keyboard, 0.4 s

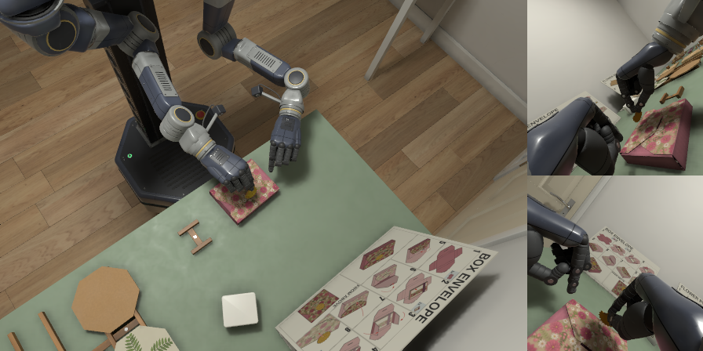R 38 909 337, 48 79 -38, 62 -61 -49, 0, tips 14 43 122, 17 51 125, 6 45 63, -10 43 56, -22 42 51. L 100 917 397, -15 73 -67, 15 68 71, 0, tips 21 -45 80, 17 -48 125, 6 -43 75, -10 -40 66, -22 -39 60. Base. Camera 985, 8 92 38, 100 -8 0

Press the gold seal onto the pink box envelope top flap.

R> d1 f14 s2 i1 j1 thumb -7 -17 10 index -5 19 11
